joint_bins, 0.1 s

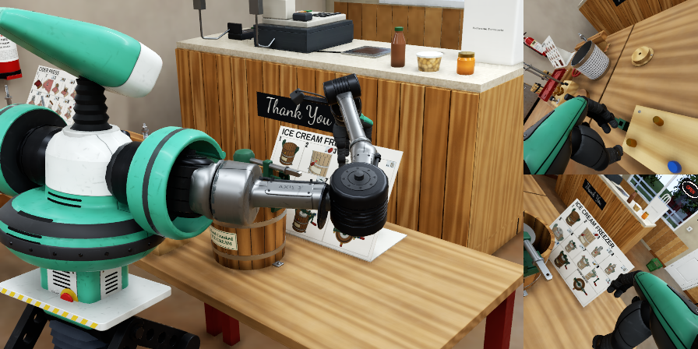R joints 82 76 -56 113 -102 72 -156, 521 -301 334, 5 2 -100, 98 21 5, 71, tips 14 4 124, 24 89 126, 6 90 126, -10 41 67, -21 39 59. L joints 51 71 -56 119 34 -88 84, 476 348 126, -5 7 -100, -77 -64 -1, 26, tips 14 -26 125, 24 -68 125, 6 -67 126, -10 -40 66, -22 -39 60. Torso joints 230. Base. Camera -757 -897 846, 78 51 -36, 53 -85 -4

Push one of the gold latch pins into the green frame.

128 128 128 128 128 128 128 187 128 128 128 128 128 128 128 128 128 128 128 128 128 128 128 130 128 119 126 125 133 132 70 128 128 128 128 128 128 128 128 128 128 128 128 128 128 128 128 128 128 128
